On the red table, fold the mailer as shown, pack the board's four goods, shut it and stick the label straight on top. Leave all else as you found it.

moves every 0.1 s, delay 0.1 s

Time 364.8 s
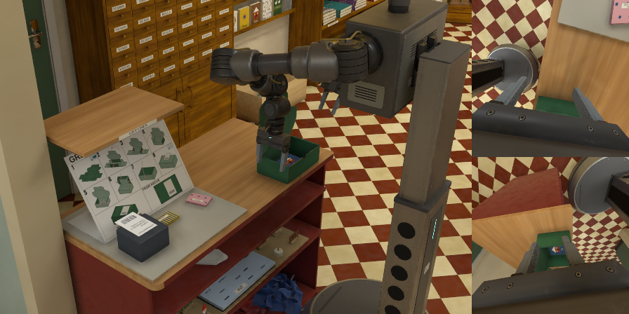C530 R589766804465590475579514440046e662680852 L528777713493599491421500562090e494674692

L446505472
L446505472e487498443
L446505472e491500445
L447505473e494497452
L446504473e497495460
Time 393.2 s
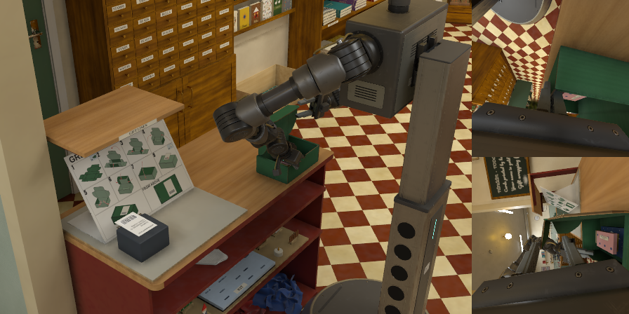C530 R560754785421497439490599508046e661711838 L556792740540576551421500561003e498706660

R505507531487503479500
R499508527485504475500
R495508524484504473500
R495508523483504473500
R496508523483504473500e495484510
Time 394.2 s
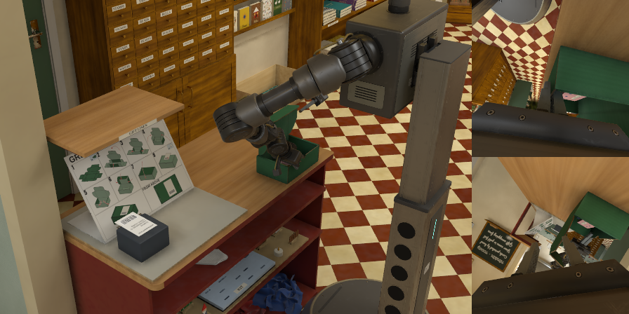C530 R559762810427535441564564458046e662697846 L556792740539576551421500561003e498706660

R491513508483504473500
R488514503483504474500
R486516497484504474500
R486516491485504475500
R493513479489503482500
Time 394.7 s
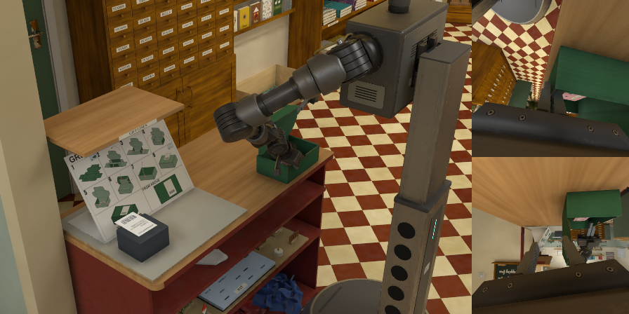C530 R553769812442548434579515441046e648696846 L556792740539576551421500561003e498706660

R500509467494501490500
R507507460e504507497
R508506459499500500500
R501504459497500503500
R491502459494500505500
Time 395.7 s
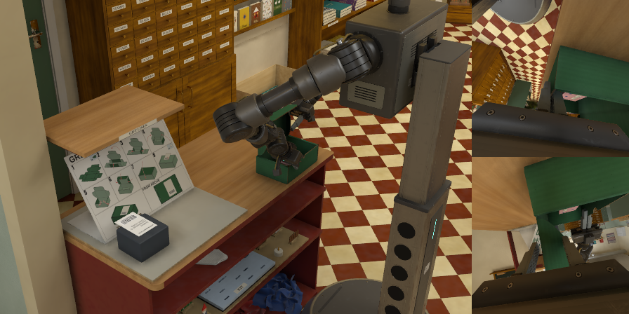C530 R547774784444538426580500439046e640708838 L555792740539577551420500560003e498706659

R515500518
R523500526
R526500529
R524500526
R519500520
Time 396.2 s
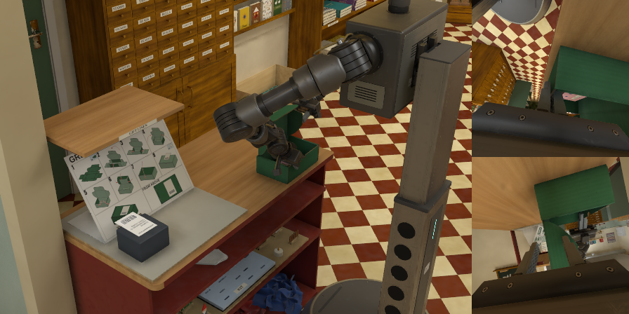C530 R556774795443537427579500439046e646706841 L556792740539577551421500561003e498706660

R510500511
hold
hold
hold
hold
L500500500500500500540
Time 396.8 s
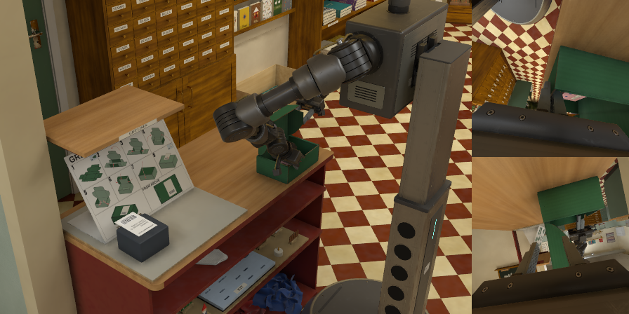C530 R560774799443537427579500439046e650704842 L556792740539577551421500561003e498706660

L500500500500500500540
L500500500500500500540
L501500500500500500528
hold
hold
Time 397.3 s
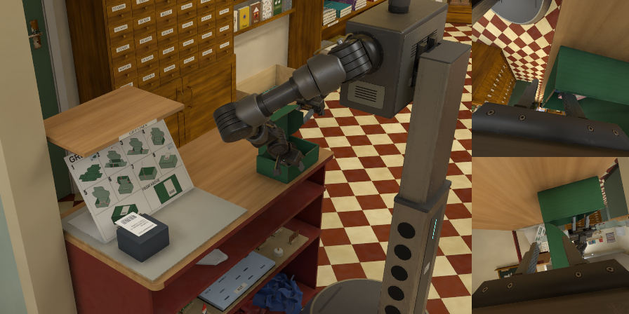C530 R560774799443537427579500439046e650704842 L556792740539577551421500561046e498706660

R501498500501500502500 L497494496
R501495500503500505500 L492485490
R502491500507500509500 L485476485502500501500
R502488499510500512500e514492504 L478469481505501502500
R503485499512500515500e515491505 L470466480512503504500
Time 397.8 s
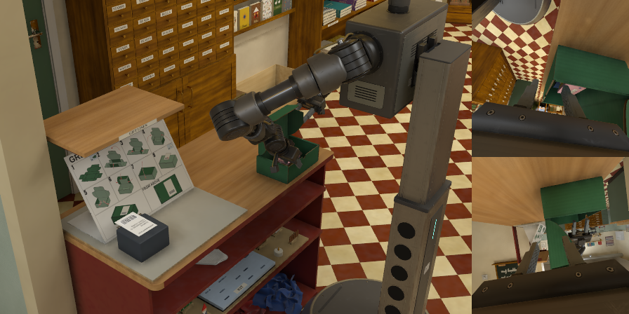C530 R560771799440537429579511439046e652703843 L552785736539576552421498561046e496702655

R502483499512500517500 L464467483519505507500
R502483499512500517500 L460470486525506509500
R501483499513500518500 L458470488527507510500e505484450
R500483499513499518500 L459471495528507510500e505487462
R499483499513499517500 L463471506528507510500
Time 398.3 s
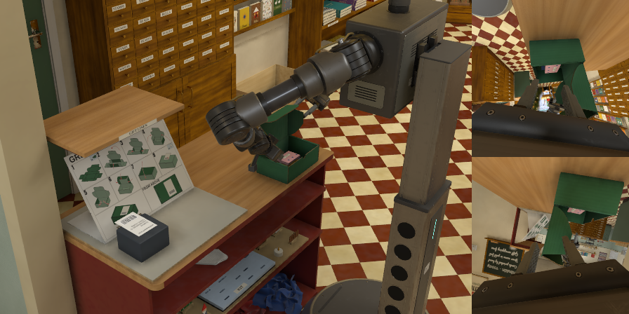C530 R561763798430532436571546446046e660700844 L533769728535559573429465562046e495692630

R498484498512500517500 L467473519528507510500
R497485498511500516500 L471474530527506510500
R498488498509500513500 L477478532524505509500
R498490499507500510500 L482483527519504507500
R495494494504500506500 L493490521512503504500
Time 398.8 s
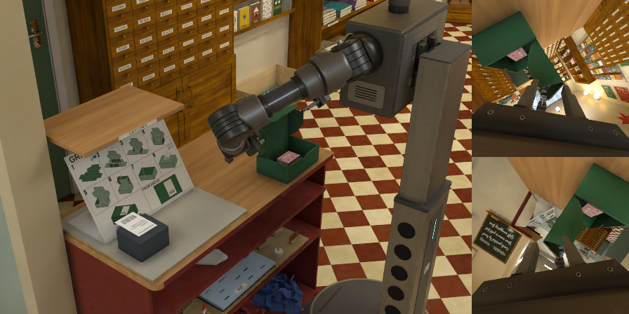C530 R560756797423524441556571457046e665699844 L519757739536529589445430545046e496693628

R489497486 L505495521
R483500478 L516499523e499508519
R480501475 L520501525e499508521
R482502478 L518502522e500508519
R487502483501500501500 L514502516
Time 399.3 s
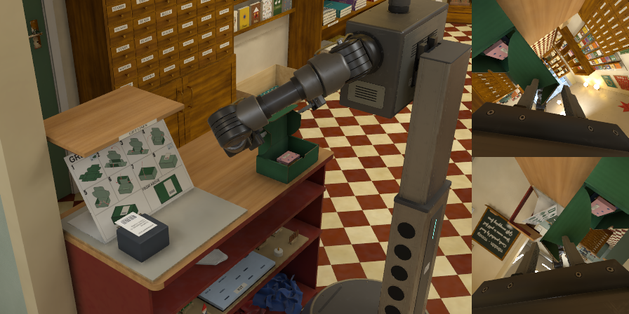C530 R553755789422523441553574459046e660703843 L523755750538523590447425541046e496697637

R496504488502500503500 L511504506502500503500
R506506490505500506500 L511506497505500507500
R514508487509500511500 L515508489509500511500
R520509483512500515500 L520509484512500515500
R523512481513500516500 L523511481514500516500
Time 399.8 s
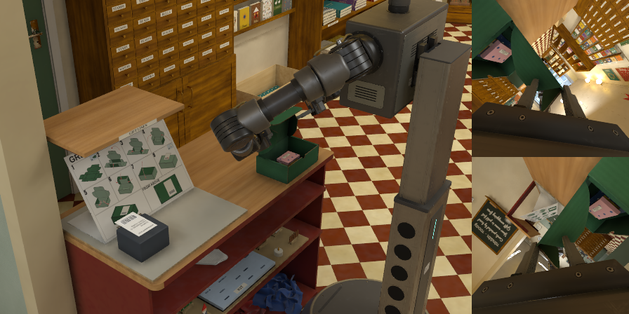C530 R554757783420519443544583466047e660707840 L529757750535519592456417534046e498702639

R523515481513500515500 L523514481513499516500
R522516482510500512500 L521515482509499512500
R520517483e507510491 L520516484505500506500
R518516485500500499500 L518515486500500500500
R516515486495500493500 L517514487495500494500
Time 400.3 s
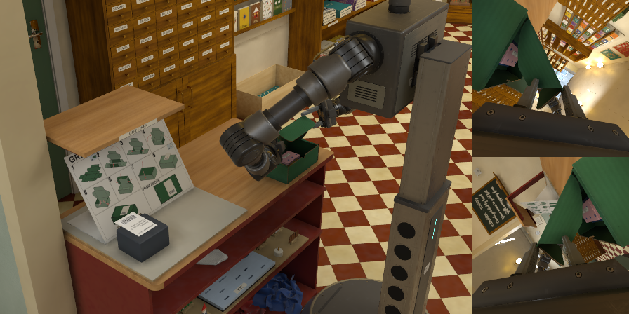C530 R565764774417511445526594479047e667714835 L540764742532511594474406520046e504710633

R514514487492500489500 L516514488491500490500e501501497
R513514487490500488500 L515513490490500488500
R510511490492499490500 L511510493492500490500
R505506495 L506506497
hold
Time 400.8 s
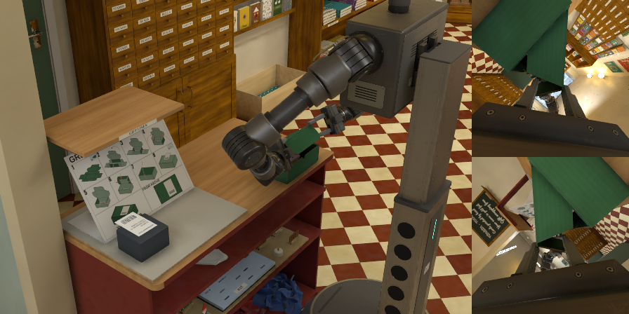C530 R572770769419517444540586469046e669715834 L547770737534518592459414531046e506712632

L500500500
hold
hold
R508501510
R515500519499500499500
R517497520493500492500
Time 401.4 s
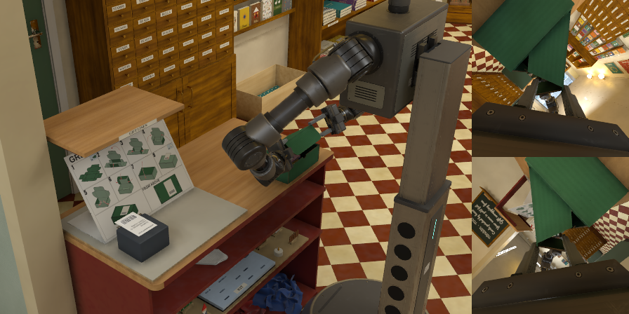C530 R573770771420518443541586469046e670715834 L547770737534518592459414531046e506712631

R513492513485499485500
R507489506480498480500
R502487501479497478500
R501487499478497477500
R500487497479497478500e492487509
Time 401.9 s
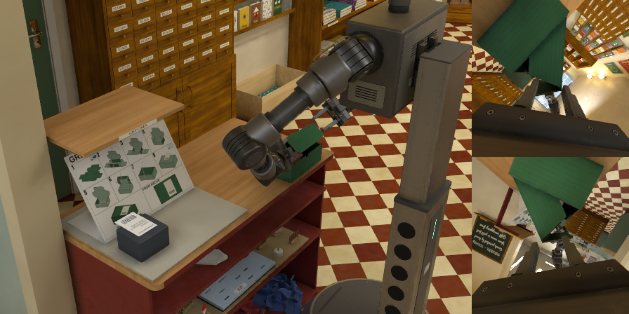C530 R578765775427524436563559450046e673707839 L547770737534518592459414531046e506712631

R494490490483498483500e486495506
R487493481489498489500
R482499476494499494500
R481504476498500498500
R487512484
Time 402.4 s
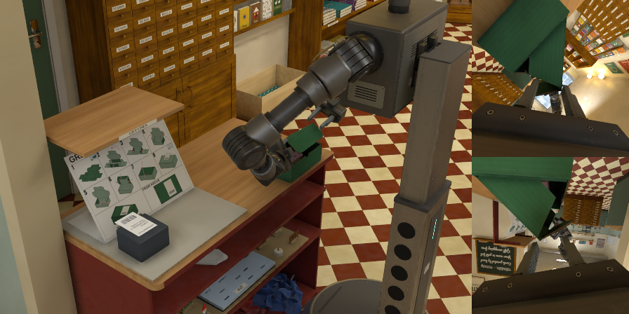C530 R573762768435525428575531442046e666706841 L547770737534518592459414531046e506712631

R494516494501500502500 L499500498
R499512500 L493500490
R501505501501500501500 L485501482501501501500
L482502480508504507500
L484505485516507515500
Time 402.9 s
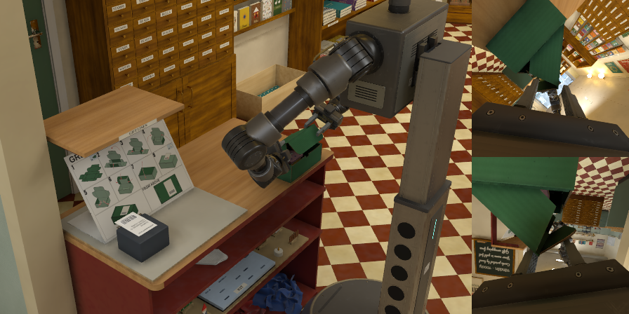C530 R571767765434524429575533442046e662711838 L544770732535517592461413531046e506710629

L491507494523509521500
L497509502526510524500
L504512509521508519500
L508515513513505512500
L508517510506502506500
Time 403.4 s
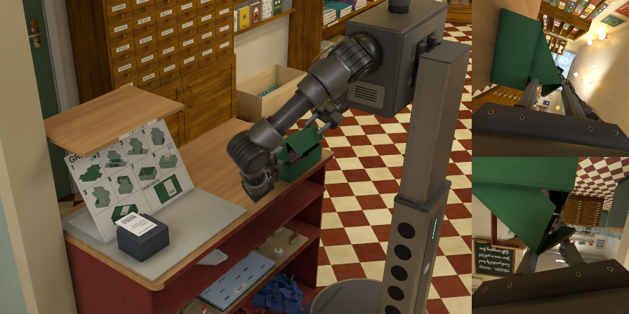C530 R571767765434524429575533442046e663711838 L541775732545498589495400501046e509717634

R500502500501500501500 L504517505
R498508502506500507500 L502512501500500500500
R495514504511500513500
R493517506514500516500
R492516506513501515500 L499500501
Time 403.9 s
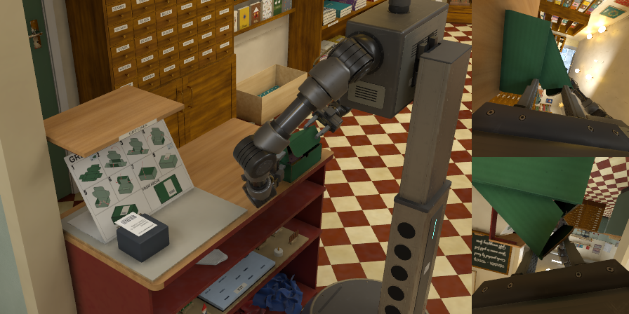C530 R569770766432523431570547446046e662713836 L543780734547497588498400497046e514723639

R496514504508501509500
R499511501502500502500
R501511499498500497497
R502510498496500495508
R502508499
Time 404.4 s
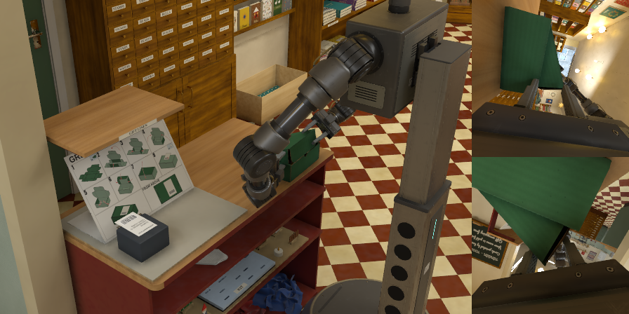C530 R568776767429521432565557450046e661717833 L543780734547497588498400497046e514723639

hold
hold
hold
hold
R502501499494499492504 L493496490500500500490
R505502497488497484500 L486490479e492487485
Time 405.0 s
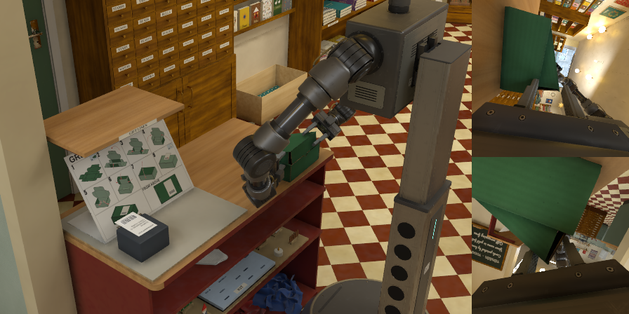C530 R569778767430522432567554449049e661718833 L543780734547497588498400497046e514723639

R506504496485497480500 L479481467500498500500e487477474
R506507496485498479500 L475475461500496500500
R504512497486499481500 L465477463500487500500
R503515498488499483500 L456483469500477500500
R502515499492500488500 L450491475500470499500
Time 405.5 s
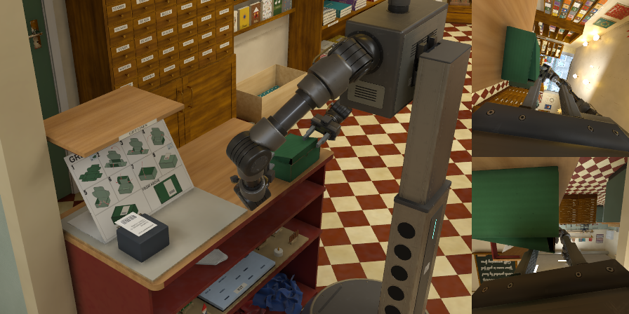C530 R571781766440525424580517443049e658717833 L530771717536497593498400498036e510713625

R501512499496500494500 L448495479500468499500
R500507500498500497500 L448497479500467500500
R500501501 L448496479500466500500
R501491503e501492507 L448497478500466500500e515507488
R502479504502500501500e505485513 L447497477500466499500
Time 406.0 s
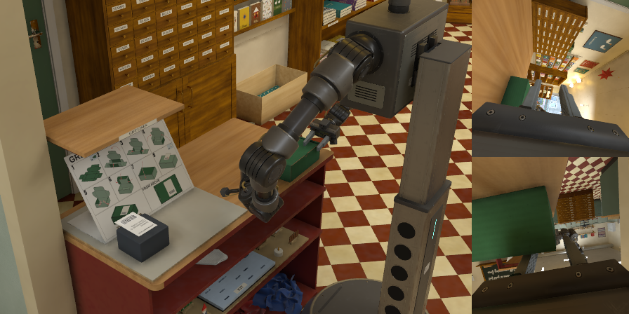C530 R571785765442526422581506442049e656719832 L504768706482498598499400498036e519713610

R500466507506500504500 L447497476500466499500
R497460509512500508500 L449497475500466500500
R494456510518499512500 L450497474500466500500
R490454510522499515500 L450497473500466500500e517517503
R489453511524499516500 L450498473500466499500e520520505
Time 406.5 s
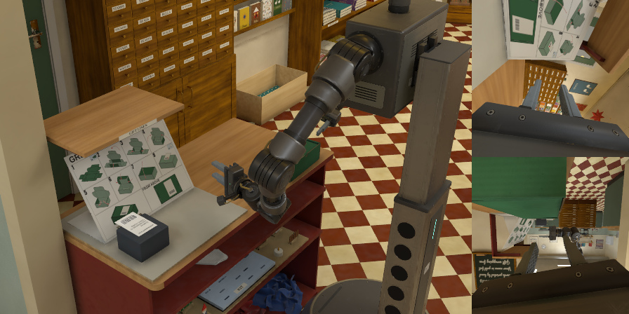C530 R570767769439532428579527445049e660708840 L479766693432498574500400498036e524717607

R488453511524499517500 L451498472500466499500e522524509
R488453511525499517500 L452498472499466499500e524527515
R489453511524500517500 L454498471499466499500e525531522
R489453511524500517500 L454498470499466500500e522532532
R489456511523500516500 L455498470499466500500e517531542
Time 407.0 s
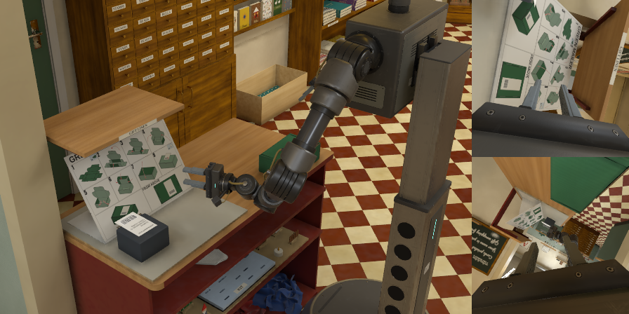C530 R564743775429540443565568466049e663695847 L455765678403499526501400498036e535728613

R490463509519499513500 L455497471500466499500e511528554
R493474506513500509500 L457498471500466499500e504524564
R496486503507500505500 L459499471500466499500e496517574
L462499472499467499500e485505579
L470499478500473498500
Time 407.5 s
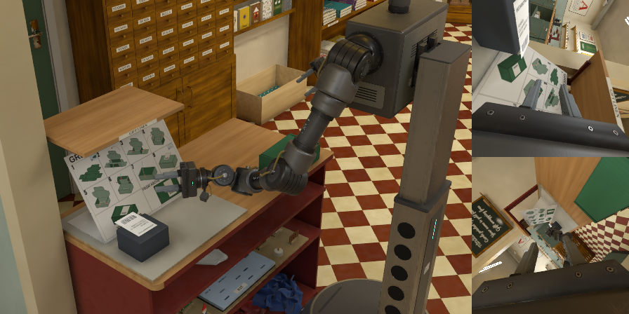C530 R561729778422540452552584486049e664689849 L434763663405499470502400499036e538740639

L478500485500480498500
L489501492500489499500
R501500499
hold
hold
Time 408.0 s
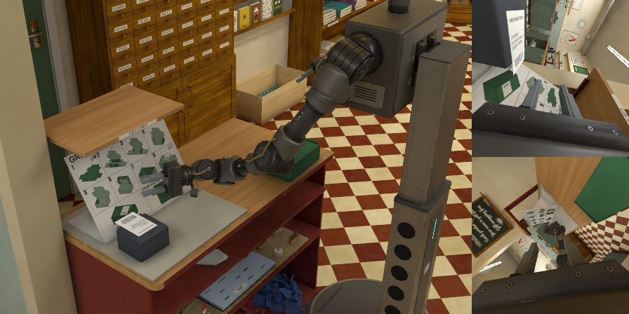C530 R561730778422540452552584486049e664689849 L426763657414499449500400500036e529737661

L500500501
hold
hold
hold
L500500500
hold
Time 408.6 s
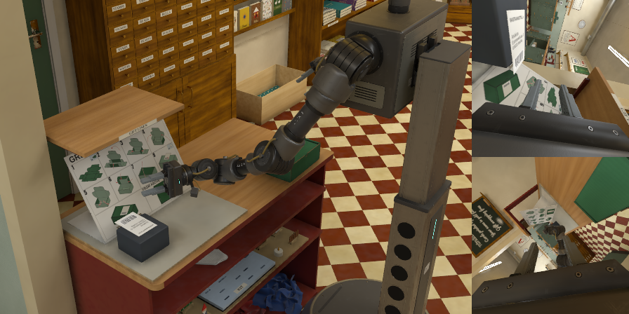C530 R561730778422540452552584486049e664689849 L426763657414500449500400500036e529737661

hold
hold
R500504500e499504500 L500504500e499504502
R500512500e499511500 L500512500e499511502
R500521500e500520500 L500521500e500518503
R500527500e500525499 L499527500e500521506
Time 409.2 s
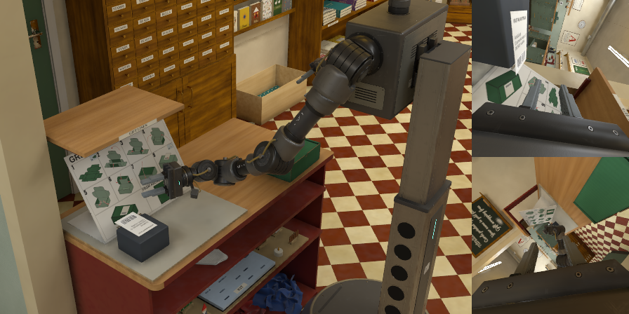C530 R561732778422540452552584486049e664690849 L426765657414500449500400500036e529739662

R500525500e500524499 L499525500e499522504
R500523500e500522500 L500523501e499522501
R500522500e500522500 L501522500e499522500
R500521500e500522500 L500521499e500522500
R500519500e500521500 L500520500e500522499
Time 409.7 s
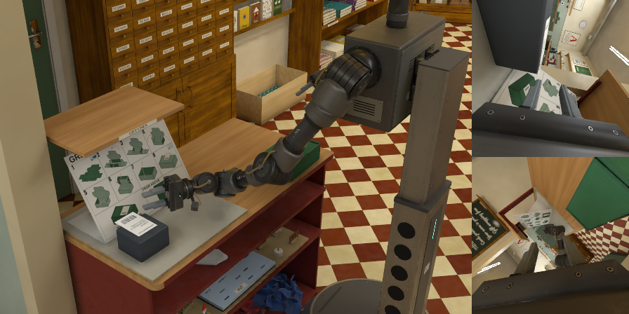C530 R561744778422540452552584486049e664702849 L426777658414500449500400500036e529749663

R500516500e500518502 L500516501e500523496
Re499511502 L500509500e500516495
L500502499500499500500
hold
hold
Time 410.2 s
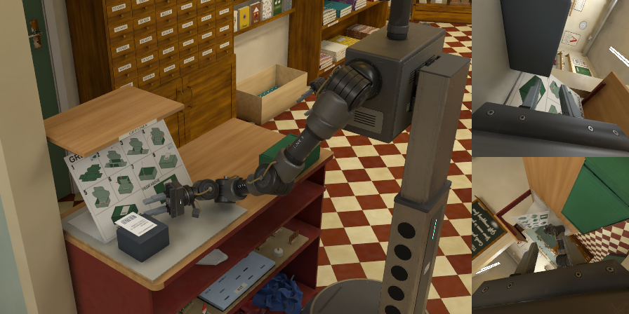C530 R562750778422540452552584486049e664709849 L427782657414499448501400500036e529758662

hold
hold
L489506498500500499500
L481507496
L475506491
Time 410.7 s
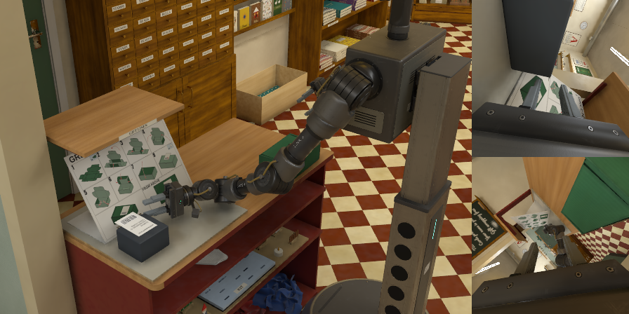C530 R562750777422540452552584486049e664709849 L425783657414500448500400500036e529757663

L475506490500499499500
L497504500500500499500
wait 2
L497503500500500500500
hold
L497501500
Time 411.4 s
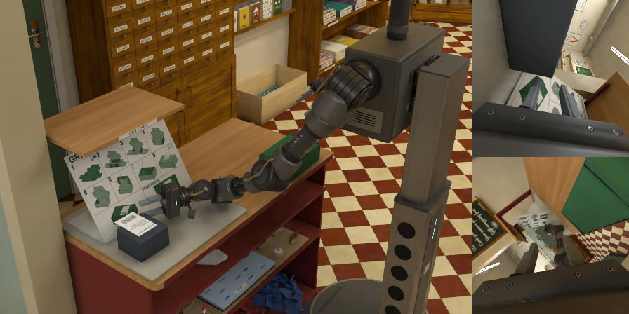C530 R562750778422540452552584486049e664709849 L423783657414500448500400500036e527756664

L497497500
L497494500
L499493500
R502500500
L502497500500500500500
